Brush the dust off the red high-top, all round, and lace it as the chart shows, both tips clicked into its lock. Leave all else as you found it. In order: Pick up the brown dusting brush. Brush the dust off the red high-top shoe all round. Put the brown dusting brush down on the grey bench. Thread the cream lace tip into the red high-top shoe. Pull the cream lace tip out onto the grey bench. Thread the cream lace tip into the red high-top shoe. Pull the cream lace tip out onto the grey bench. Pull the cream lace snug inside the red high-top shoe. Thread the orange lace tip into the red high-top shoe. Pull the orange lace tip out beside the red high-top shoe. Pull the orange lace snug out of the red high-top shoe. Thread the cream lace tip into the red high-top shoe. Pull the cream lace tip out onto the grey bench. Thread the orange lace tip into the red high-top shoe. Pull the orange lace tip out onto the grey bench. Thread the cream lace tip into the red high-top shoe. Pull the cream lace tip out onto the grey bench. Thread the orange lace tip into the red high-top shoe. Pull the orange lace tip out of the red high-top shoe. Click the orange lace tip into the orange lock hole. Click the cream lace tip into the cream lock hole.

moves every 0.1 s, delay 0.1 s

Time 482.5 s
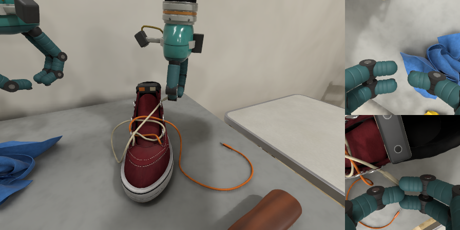C530 R502533331495600506516495599000t500493629i512504630m488503629e575474301 L439520319499600509457508410011t500514629i512486631m488487631e397440257 E488530

R503498503
R502499503
hold
hold
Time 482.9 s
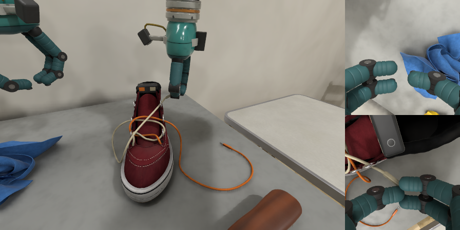C530 R504532332495600506516495599000t500493629i512504630m488503629e576473301 L439520319499600509457508410011t500514629i512486631m488487631e397440257 E488530

hold
R502499502
R503497504
R506496507
R508495509
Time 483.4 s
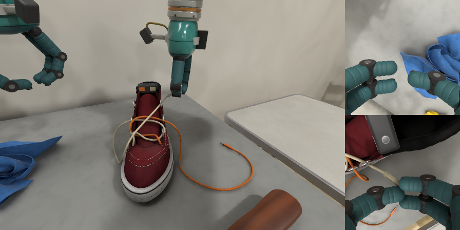C530 R504532333495600506516495599000t500493629i512504630m488503629e577473301 L439520319499600509457508410011t500514629i512486631m488487631e397440257 E488530

R512493509
R515490507501501500500
R520487502503503498500
R524483498506506496500e519484496
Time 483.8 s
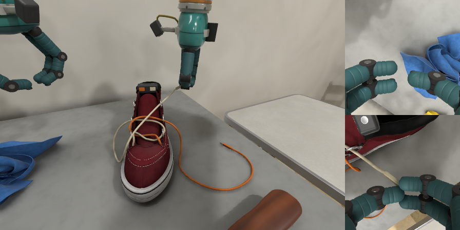C530 R509529337495600507517494598000t500493629i512504630m488503629e580471301 L439520319499600509457508410011t500514629i512486631m488487631e397440257 E488530

R526478494510510494500
R526476491513513493500m500499500
R527477489514514493500
R527475490514513494500
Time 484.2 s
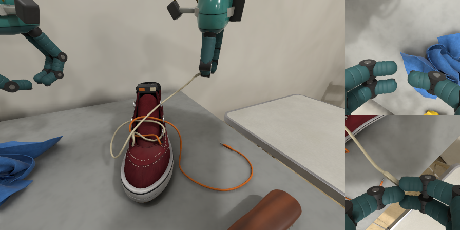C530 R522519334506597523531476592000t500493629i512504630m488503630e588464299 L439521319499600509457508410011t500514629i512486631m488487631e397440257 E488530

R526475491514513495500
R525477491514512495500
R520482492512510496500
R514487495508507497500
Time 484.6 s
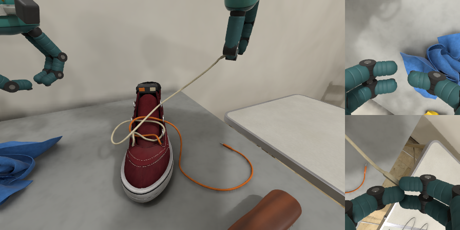C530 R533509331519590540544456578000t500493629i512504630m488503630e596458296 L439520319499600509457508410011t500514629i512486631m488487631e397440257 E488530

R507494498504504498500
hold
R500500500
hold
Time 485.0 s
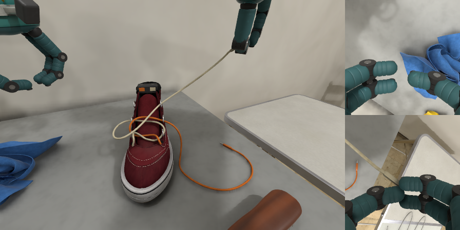C530 R536506330523587544547450573000t500493629i512504630m488503630e597456295 L439521319499600509457508410011t500514629i512486631m488487631e397440257 E488530

hold
R503498500
R507496501
R512492502
R516490502
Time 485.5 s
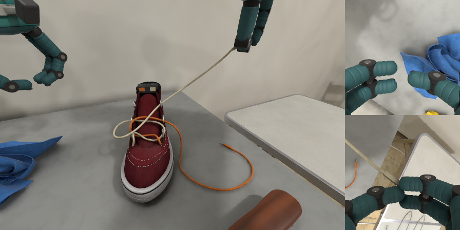C530 R537505330523587544547450573000t500493629i512504630m488503630e598456294 L439520319499600509457508410011t500514629i512486631m488487631e397440257 E488530

R518488502
R518489502
R518489503
R517489503e515490489
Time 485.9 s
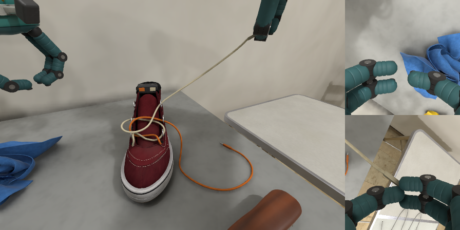C530 R544501331522587544547451573000t500493629i512504630m488503630e605453290 L439520319499600509457508410011t500514629i512486631m488487631e397440257 E488530

R515490502500499500500
R512492501
R511493501
R510493502
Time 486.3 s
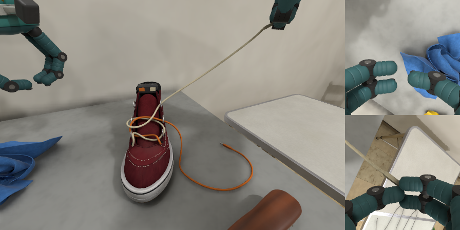C530 R551497332522587544546451574000t500493629i512504630m488503630e610450286 L439520319499600509457508410011t500514629i512486631m488487631e397440257 E488530

R508495501
R506496501
hold
hold
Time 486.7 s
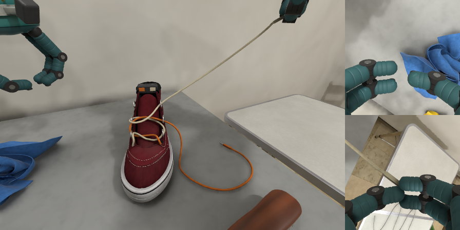C530 R554494332522587544546451574000t500493629i512504630m488503630e613449284 L439520319499600509457508410011t500514629i512486631m488487631e397440257 E488530

hold
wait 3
R501499500
R503498500
R505496501
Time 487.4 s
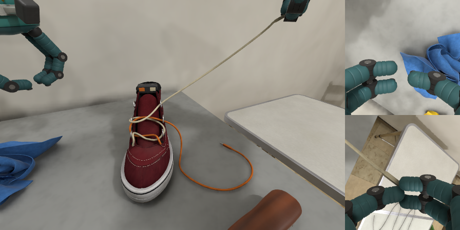C530 R555494332522587544546451574000t500493629i512504630m488503630e613448284 L439520319499600509457508410011t500514629i512486631m488487631e397440257 E488530

R507495501500501500500
R508495501
R507496501
R505497501
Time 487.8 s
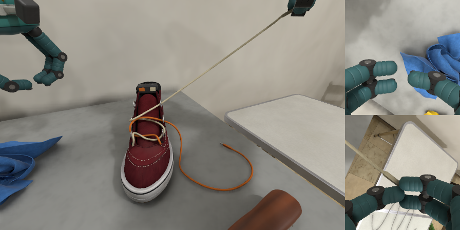C530 R558492333522587544547451573000t500493629i512504630m488503630e615448282 L439520319499600509457508410011t500514629i512486631m488487631e397440257 E488530

R504497501
hold
hold
hold
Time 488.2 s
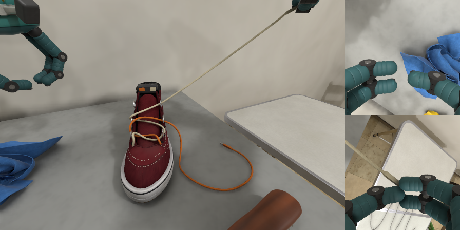C530 R559491333522587544547451573000t500493629i512504630m488503630e616447281 L439520319499600509457508410011t500514629i512486631m488487631e397440257 E488530

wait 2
R501500500
R503498500
R505497500
R505497501
R505497501
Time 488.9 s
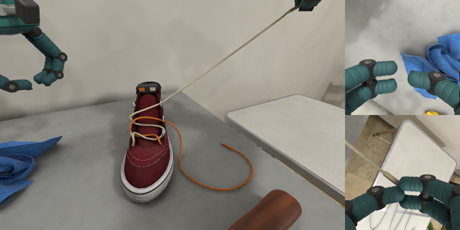C530 R560490333522587544547451573000t500493629i512504630m488503630e616447280 L439520319499600509457508410011t500514629i512486631m488487631e397440257 E488530

R505496501
R505496501
R505497501
R505497500
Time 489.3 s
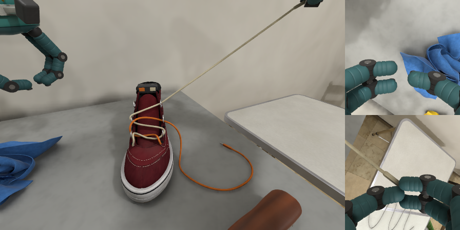C530 R562489334522587544547451573000t500493629i512504630m488503630e618446279 L439520319499600509457508410011t500514629i512486631m488487631e397440257 E488530

R505497500
R505496501
R505496501
R500500500
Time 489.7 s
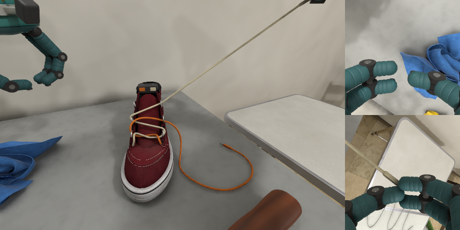C530 R564488334522587544547451573000t500493629i512504630m488503630e619446278 L439520319499600509457508410011t500514629i512486631m488487631e397440257 E488530

hold
hold
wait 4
R501499500
R503498500
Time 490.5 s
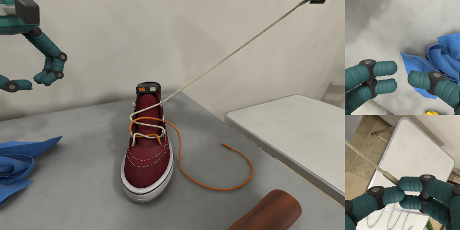C530 R564488334522587544547451573000t500493629i512504630m488503630e619446278 L439520319499600509457508410011t500514629i512486631m488487631e397440257 E488530

R505497501
R506497501
R506496501
R505496500
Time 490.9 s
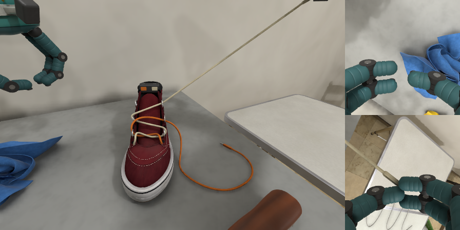C530 R566487334522587544547451573000t500493629i512504630m488503630e620445276 L439520319499600509457508410011t500514629i512486631m488487631e397440257 E488530

R505496500
R505497501
R505497501
R505497501
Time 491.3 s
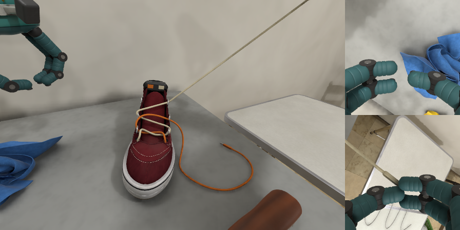C530 R568485334522587544547451573000t500493629i512504630m488503630e621445275 L439520319499600509457508410011t500514629i512486631m488487631e397440257 E488530

R504497500
R502499500
hold
hold
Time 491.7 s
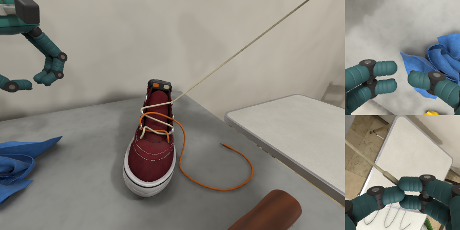C530 R569484334522587544547451573000t500493629i512504630m488503630e622444274 L439520319499600509457508410011t500514629i512486631m488487631e397440257 E488530

R499501500
R497501500
R495503499
R494504499
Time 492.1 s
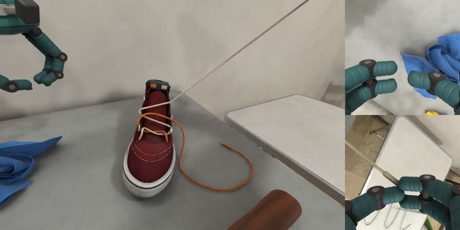C530 R568485334522587544547451573000t500493629i512504630m488503630e621445275 L439520319499600509457508410011t500514629i512486631m488487631e397440257 E488530

R494505499
R493505499
R493505499
R493505499
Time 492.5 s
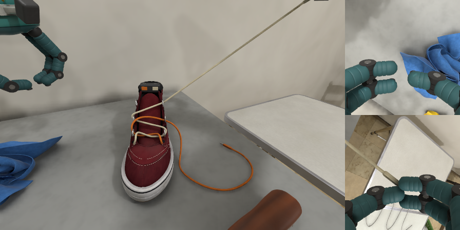C530 R565487334522587544547451573000t500493629i512504630m488503630e620446277 L439520319499600509457508410011t500514629i512486631m488487631e397440257 E488530

R493504499
R493504499
R495504499
R496503499
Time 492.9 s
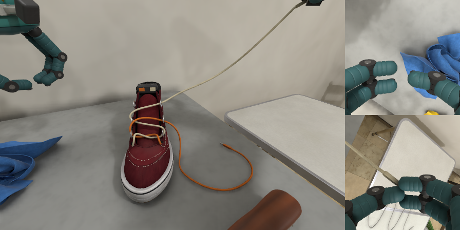C530 R562489334522587544547450573000t500493629i512504630m488503630e618447279 L439520319499600509457508410011t500514629i512486631m488487631e397440257 E488530

hold
hold
hold
hold
R492495503499499504500 L500500498500496500500
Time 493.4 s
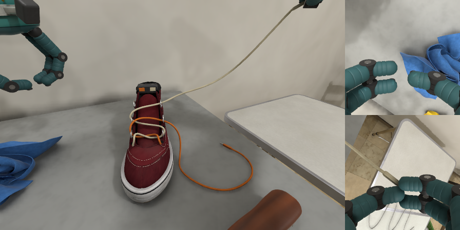C530 R562489333522587544547451573000t500493629i512504630m488503630e617447279 L439520319499600509457508410011t500514629i512486631m488487631e397440257 E488530

R481490505498498508500 L499500495501491499500
R468483508497497513500 L498500492502486499500
R459478510496496517500 L498500489502481498500
R455476512496496519500 L499500488501479498500
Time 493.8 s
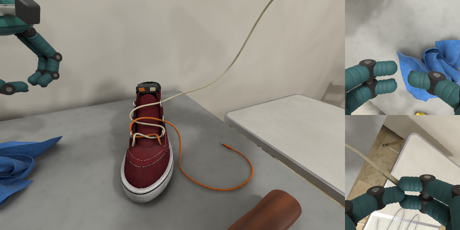C530 R551484336508591542551460576000t500493629i512504630m488503630e615447282 L439521316499599511472510404011t500514629i512486631m488487631e396439255 E488530

R456481512496496517500e481498514 L499500487501479498500
R461497514497497512500 L499501487502478498500
R467515517499498507500 L498501487502478497500e495493491
R473533519501499502500 L498500488502478497500
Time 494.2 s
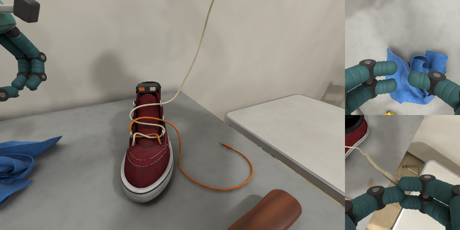C530 R533480342487592536554476581000t500494629i512504630m488503630e606446288 L438521311499599513504513401011t500514629i512486631m488487631e393437252 E488530

R477543519503499499500 L499499488502478497500
R478548519503499498500 L499501487501479497500
R478548520503500497500 L498500488502479497500
R480548520502502498500 L498500488502478497500
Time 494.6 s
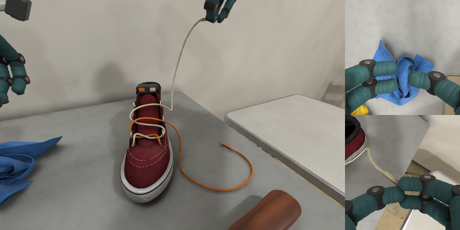C530 R523498350488591539553473581000t500494629i512504630m488503630e598455294 L438521306499599515536515408011t500514629i512486631m488487631e390435248 E488530

R483549519501505499500 L498500488501479497500
R490550517499513503500e482524507 L499500490501484498500
R497552515498522506500e485525504 L500500494501489499500
R502553513496527508500e487528502 L500500497500494499500
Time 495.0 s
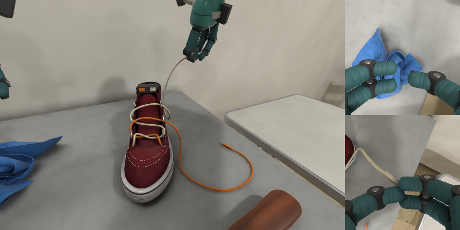C530 R517519358492592540564474573000t500494629i512504630m488503630e588466299 L437521301498598517560515421011t500514629i512486631m488487631e388434245 E488530

R504551510495529509500e488529501
R506548501492531509500e492527499 L500500500500500500500
R508542492490531509500 L500500500
R510538485488530508500
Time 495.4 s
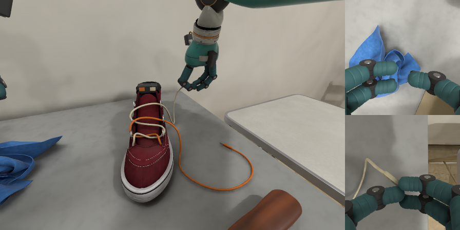C530 R519541360497595532591490539000t500494629i512504630m488503630e583478299 L437521301498598517562515423011t500514629i512486631m488487631e388434244 E488530

R511537481487530507500
R508532479487527504500
R506527478487523502500
R503521478488517501500
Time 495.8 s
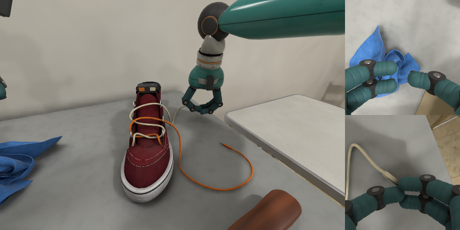C530 R523556351499599514600501499000t500494629i512504630m488503630e582487297 L437521301498598517562515423011t500514629i512486631m488487631e387434244 E488530

R503516478490511500500
R502509481493506500500e504503498
R502505482496502500500
R502502487498500500500
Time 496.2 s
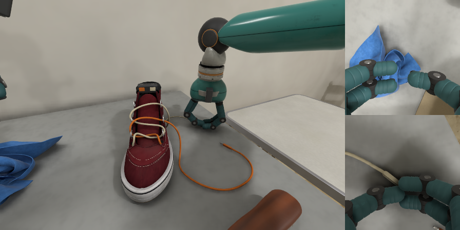C530 R524561342500600502599501484000t500494629i512504630m488503630e582491296 L437521301498598517562515423011t500514629i512486631m488487631e387434244 E488530

R501501491498500500500
R500501496
hold
hold
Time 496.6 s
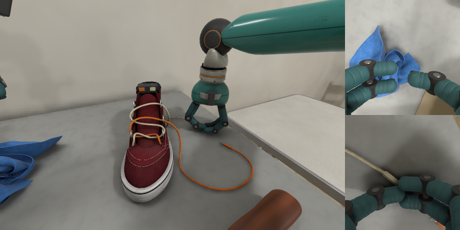C530 R524562339500600500599500484000t500494629i512504630m488503630e584491295 L437521301498598517562515423011t500514629i512486631m488487631e387434244 E488530

R500500500
Rt500502499
Rt500501500i500499500m500499500
Rt500499500i500501500m500501500
Rt500498500i500502500m500502500
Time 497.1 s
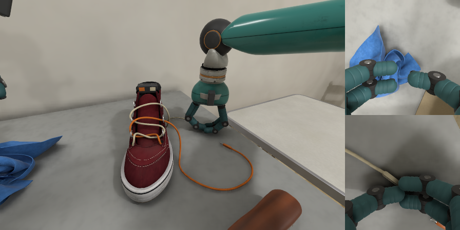C530 R524562339500600500599500484000t500493629i512504630m488503630e584492295 L437521301498598517562515423011t500514629i512486631m488487631e387434244 E488530

Rt500496500i500504500m500504500
Rt500495500i500505500m500505500
Rt500493500i500509500m500509500
Rm500508500
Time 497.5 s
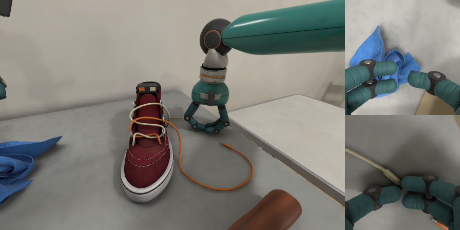C530 R524562339500600500599500484002t500489629i512508630m488508630e584492295 L437521301498598517562515423011t500514629i512486631m488487631e387434244 E488530

hold
hold
hold
hold
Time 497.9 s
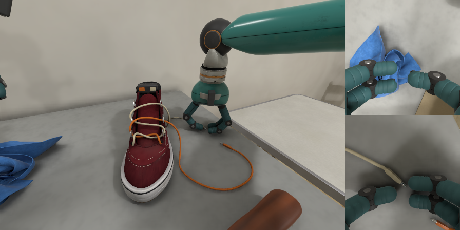C530 R524562339500600500599500484013t500485629i512515630m488514630e584492295 L437521301498598517562515423011t500514629i512486631m488487631e387434244 E488530

hold
hold
hold
hold
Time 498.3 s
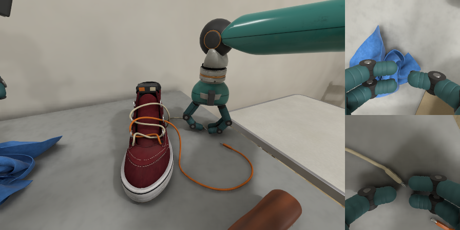C530 R524562339500600500599500484013t500485629i512515630m488515630e584492295 L437521301498598517562515423011t500514629i512486631m488487631e387434244 E488530

hold
hold
hold
hold
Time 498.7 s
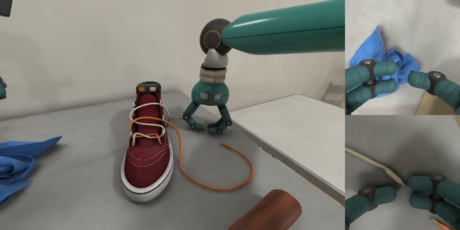C530 R524562339500600500599500484013t500485629i512515630m488515630e584492295 L437521301498598517562515423011t500514629i512486631m488487631e387434244 E488530

hold
hold
hold
hold
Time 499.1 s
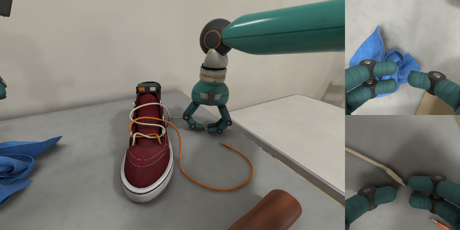C530 R524562339500600500599500484013t500485629i512515630m488515630e584492295 L437521301498598517562515423011t500514629i512486631m488487631e387434244 E488530

hold
hold
hold
hold
